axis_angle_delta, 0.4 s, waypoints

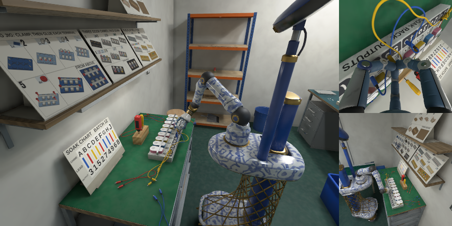R 482 -222 75, 48 55 -69, 51 46 72, 1, tips 0 -7 131, 8 4 135, -8 3 135. Base. Camera 251 1033 837, 21 -88 -43, -97 -23 0

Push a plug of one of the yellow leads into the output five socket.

position: -0.1 -0.1 -0.1; rotation: -0.55 0.83 -0.07 0.4; gripper: 0.0; thumb: 0.0 0.3 -0.2; index: -1.4 -0.7 -1.1; middle: 1.4 -0.6 -1.1
base: 0.0 0.0 0.0
